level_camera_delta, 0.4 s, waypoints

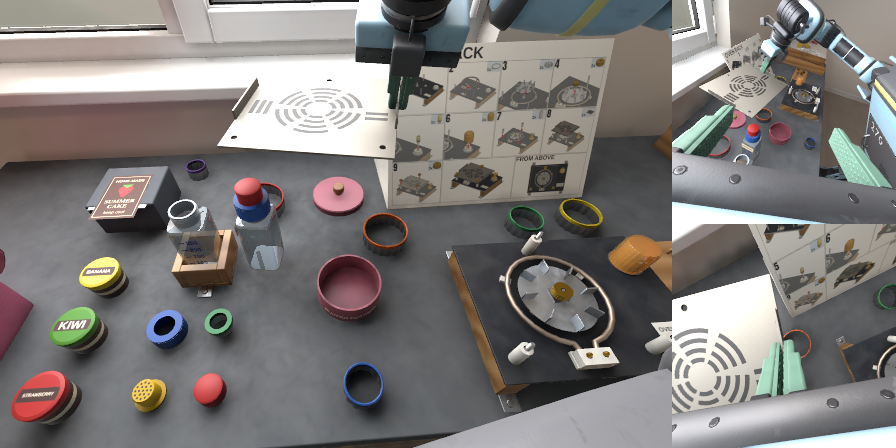R 84 213 413, 6 94 34, 99 -1 -16, 3. L -296 65 234, 92 33 23, 25 0 -97, 110. Base. Head -14 49. Camera 1284, 0 75 66, 100 0 0

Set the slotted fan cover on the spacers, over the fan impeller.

R500499499500500501497 L500500499500500500500 B470434464
